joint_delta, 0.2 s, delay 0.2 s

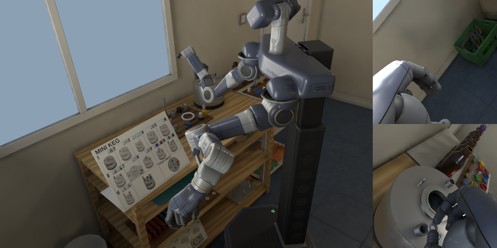R joints 43 53 18 71 -51 -102 53, 303 -680 211, 0 0 -100, -63 -78 0, 3, tips 18 33 107, 18 58 109, 6 44 64, -10 42 58, -21 41 52. L joints 3 73 69 97 -38 -99 -65, 445 502 258, 0 0 -100, -95 -33 0, 45, tips 15 -17 124, 24 -76 126, 7 -77 125, -10 -40 66, -21 -39 60. Torso joints 602. Base. Camera 406 1125 979, 1 -85 -52, -100 4 -8

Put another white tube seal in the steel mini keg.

R587499517549601579268497t500503498i501495498m500500500r500500500l500500500 L500500500500500500500499t500500500i500500500r500500499l500500500
